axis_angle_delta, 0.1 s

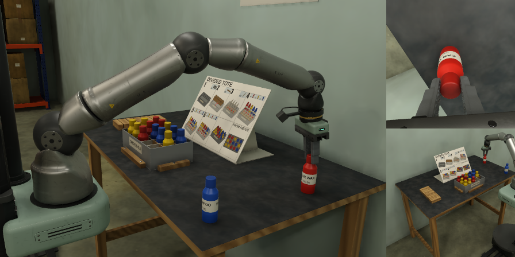R 706 -228 112, 13 -5 -99, 32 95 0, 26. Base. Camera -97 -867 482, 50 82 -28, 86 -52 1

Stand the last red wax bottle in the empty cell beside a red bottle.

position: 0.0 0.0 0.1; gripper: 0.0
base: 0.0 0.0 0.0
